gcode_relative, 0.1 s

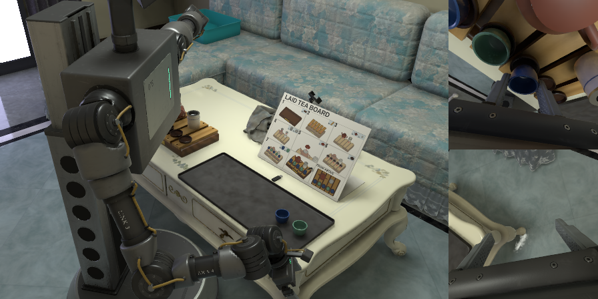R 558 -189 547, 47 14 -87, 13 -99 -9, 110. L -88 630 555, 1 -34 -94, 100 2 0, 48. Base. Camera 522 -1007 1505, -17 82 -54, 98 21 0

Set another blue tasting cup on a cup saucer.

T2 G91 G1 X-0.5 Y-0.6 Z-1.6 A0.0 B0.0 C0.0 S46.2
